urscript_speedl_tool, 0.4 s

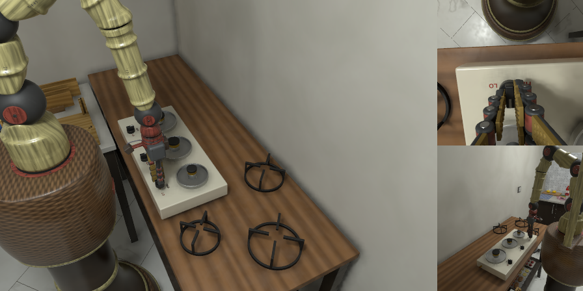R -215 882 848, 0 100 0, -45 0 89, 11. Base. Camera 1008, -1 66 76, 100 1 0

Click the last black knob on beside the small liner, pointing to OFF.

speedl(in_tool([0.004, -0.001, 0.021, 0.00, 0.00, 0.02]), a=5)
rq_move(254)
set_base([0.000, 0.000, 0.000])
